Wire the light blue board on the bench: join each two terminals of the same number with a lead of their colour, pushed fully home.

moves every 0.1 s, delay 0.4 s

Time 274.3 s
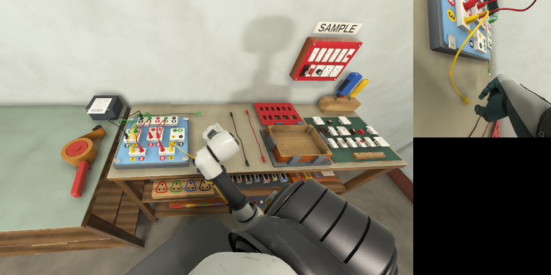C550 R518629351544582538434500575005t515532624i515561625m506544574r490541566l479539560e553632264 E462546

B503503500
B510512499
B519523498
B523528498
B520524499
B511513500
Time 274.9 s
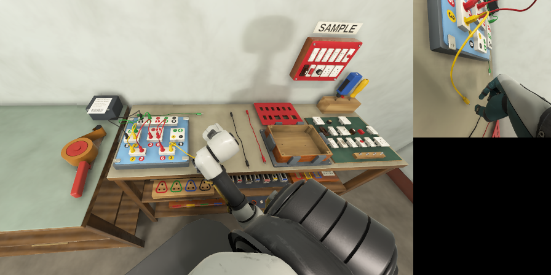C550 R518629352544582538434500575005t515532624i515561625m506544574r490541566l479539560e552632264 E462546

hold
hold
R505499499
hold
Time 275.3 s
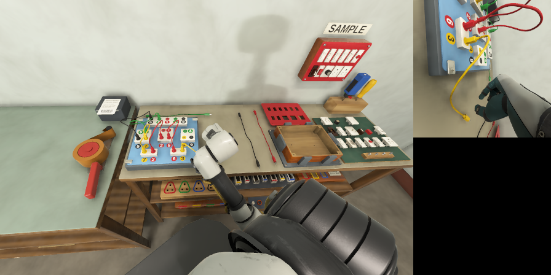C550 R518629351544581538434500575005t515532624i515561625m506544574r490541566l479539560e553633264 E462546

hold
hold
hold
hold
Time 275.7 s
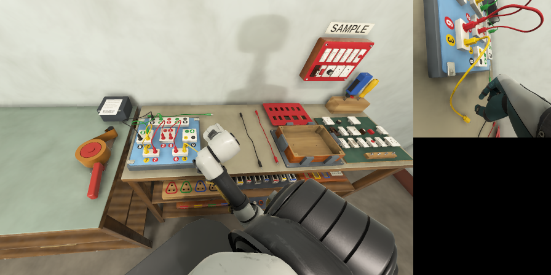C550 R518629351543582538434500575005t515532624i515561625m506544574r490541566l479539560e552632264 E462546

hold
hold
R507496499503499497500
R515494499506498493500
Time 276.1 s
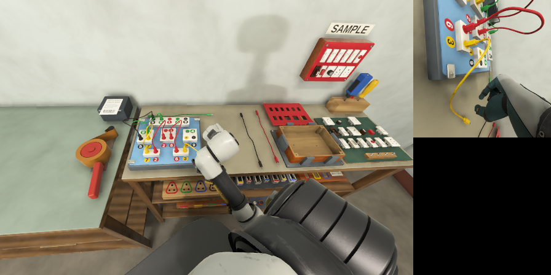C550 R519629352544582538434500576005t515532624i515561625m506544574r490541566l479539560e553632264 E462546

R520494498511497488500
R521496498513497485500
R520500498510498489500
R518502499
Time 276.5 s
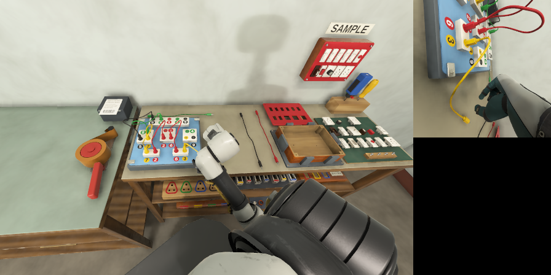C550 R520629352545580539434500575005t515532624i515561625m506544574r490541566l479539560e555632264 E462546

R511502500
hold
hold
hold
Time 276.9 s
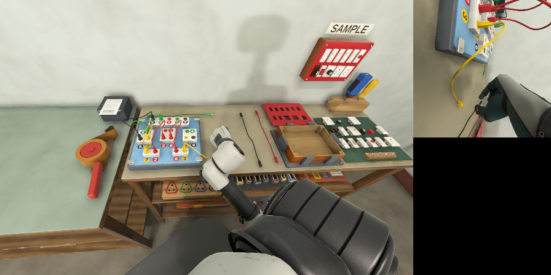C550 R529627352555565552431500573005t515532624i515561625m506544574r490541566l479539560e565629257 E462546

hold
hold
hold
hold
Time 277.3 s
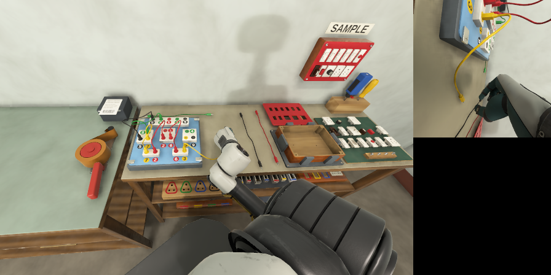C550 R532628352556564553431500573005t515532624i515561625m506544574r490541566l479539560e573625258 E462546

hold
R499500500
hold
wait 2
R497506497504499498500
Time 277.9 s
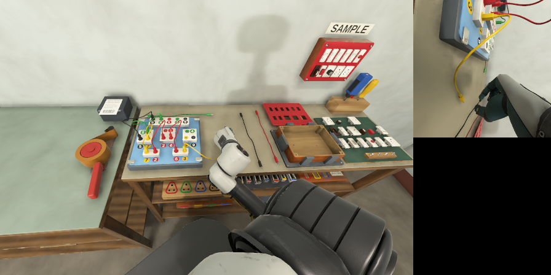C550 R532628352556564553431500573005t515532624i515561625m506544574r490541566l479539560e573625258 E462546

R495513495507499496500
R494517493507499495500
R494516494507499494500
R495517494508499495500
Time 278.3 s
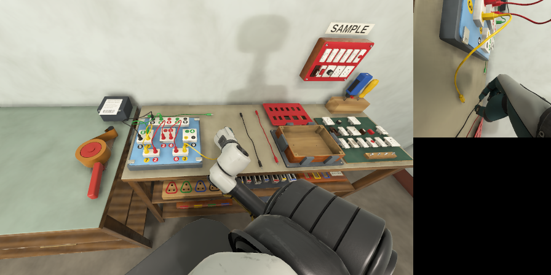C550 R532628352556564553431500572005t515532624i515561625m506544574r490541566l479539560e573625258 E462546

R495517495507499495500t500501500i500499500
R497514496504499497500t500505499i500497499m500500499r500500499l500500499
R498511498502500499500t500504500i500497500m500500501r500499500l500501500
R499507500t500503499m500499500
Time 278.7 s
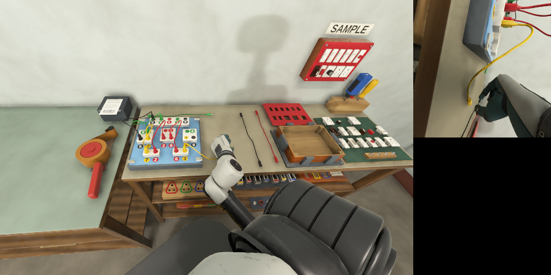C550 R530635350559554560430497571005t515532624i515561625m506544574r490541566l479539560e565628246 E462546

R500504501t500504499i500497499m500500497r500500498l500500498
R502501502t500501500i500500499m500501500r499500500l500499500
R503500503t501503499i501497499m500500499r500501499l500500499
R502500503t501501500i500499500m500500498r500501498l500501498
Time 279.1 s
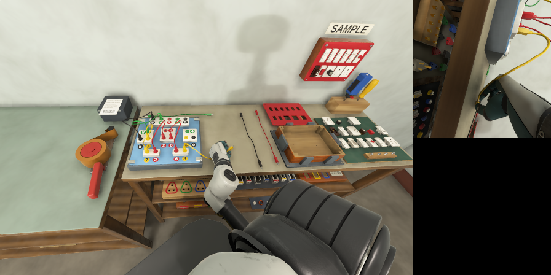C550 R529641349561548563430496571001t515536624i516559625m506544574r491540566l479539559e563628239 E462546

Rr500500497l501500497
Rm500500497r500500497l500500498
Rt501501500l500500498
Rm500500498l500501499
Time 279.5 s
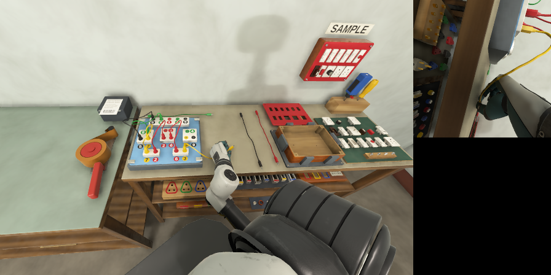C550 R530642350561548563429495571000t515538623i516556624m506544573r490540565l479539559e565627241 E462546

Rr500501499
R500499500499500501500t501502500i500499500
R500498500497500502500m500500499r500501499l500500499
R501495501493500506500i500498500
R500491501490500510500m500500499
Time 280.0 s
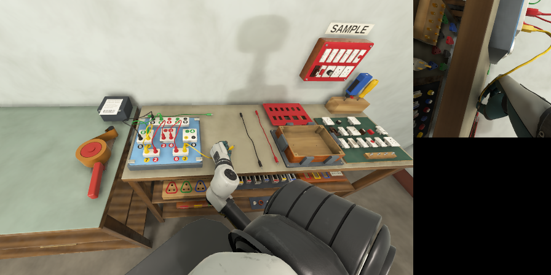C550 R530642350561548563430495571000t514538623i516556624m506544569r490541561l479540555e565627241 E462546

R499485501491500510500
R499482500494500507500t500503499
R499487499497500503500
R498494499
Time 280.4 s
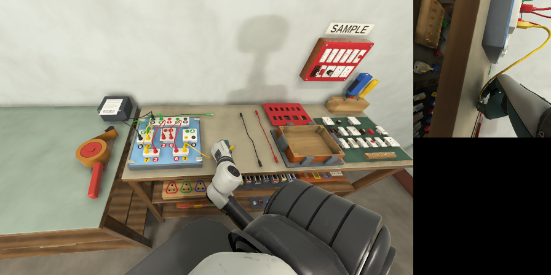C550 R531641350557556560430496571000t515539624i516556625m506544568r490542560l478540554e567627243 E462546

Rt501502499
hold
R499498500
R500490500
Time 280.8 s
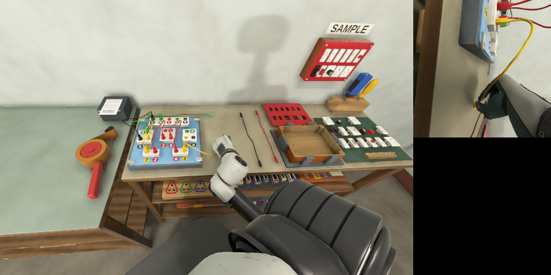C550 R530637350552565555430496571000t515539624i516556625m506544568r490542560l478540554e573625250 E462546

R499483500
R499487499
R499494499
hold
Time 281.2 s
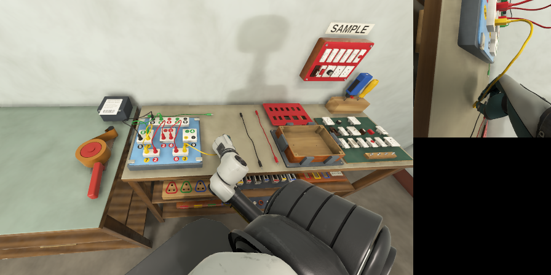C550 R530636350552565555430496571000t515539623i516555625m506544568r490542560l478540554e572625250 E462546

hold
R497511499
R496523499
R497522499
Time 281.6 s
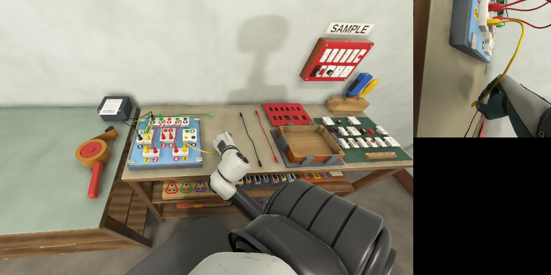C550 R530632350552565555430496571000t515539623i516555625m506544568r490542560l478540554e573625252 E462546

R499512499m500500501l500500501
Rt501500500i500500499m500500502r500499501
Rt500496501i499503501m500499504r500498503l500500502
R499499500t500494501i499505501m500500505r500498504l500500503
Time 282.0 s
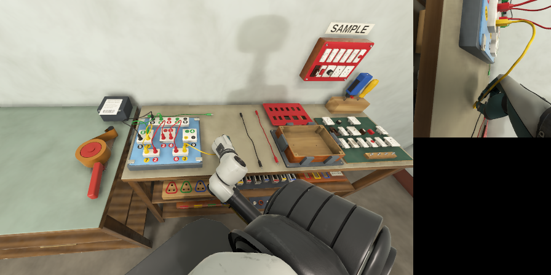C550 R530638350552565555430496571000t515539623i516555625m506544568r490542560l478540554e571626249 E462546

Ri499505501m500499504l500500502
Rm500500502r500500502l500500502
Rm500500501r500501502l501499502
Rt500499500
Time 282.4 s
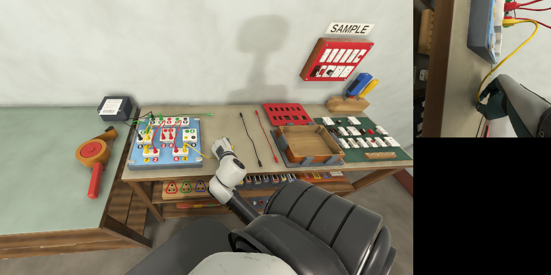C550 R530640350552565555430496571000t515537624i516558625m506543571r491540562l478540556e571626248 E462546

R499497500
R499491500
R499484500
R499481499
R499482499
